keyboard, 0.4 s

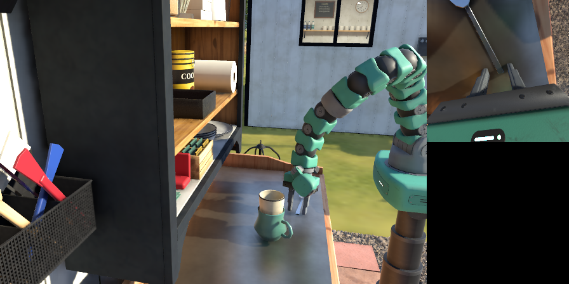R 292 597 1104, -9 99 -14, 85 1 -52, 40. Camera 613, 0 31 95, 100 0 0

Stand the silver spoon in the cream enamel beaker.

> f2
